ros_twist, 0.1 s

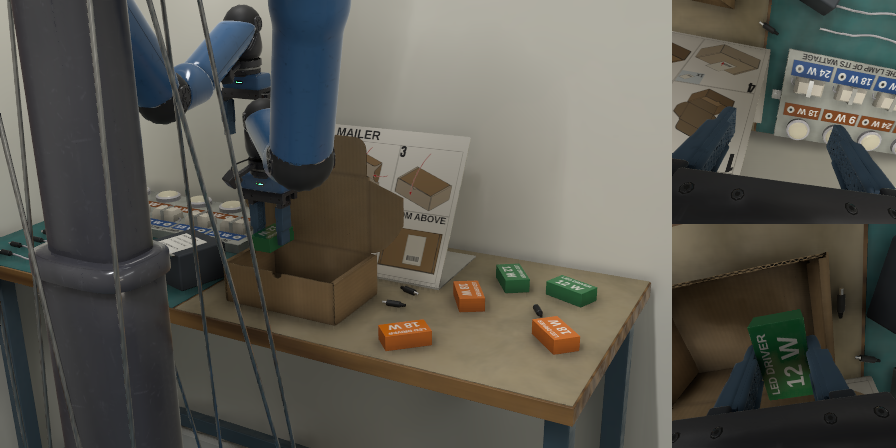R 403 107 114, 0 0 -100, 0 100 0, 44. L 597 289 256, 0 0 -100, 0 100 0, 94. Base. Camera -847 -801 670, 81 49 -33, 51 -86 -3

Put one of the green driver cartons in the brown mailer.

right_twist: {linear: {x: 0.000, y: 0.000, z: 0.000}, angular: {x: 0.00, y: 0.00, z: 0.00}}
right_gripper: {position: 0.038}
left_twist: {linear: {x: 0.000, y: 0.000, z: 0.000}, angular: {x: 0.00, y: 0.00, z: 0.00}}
left_gripper: {position: 0.094}
cmd_vel: {linear: {x: 0.000, y: 0.000}, angular: {z: 0.00}}
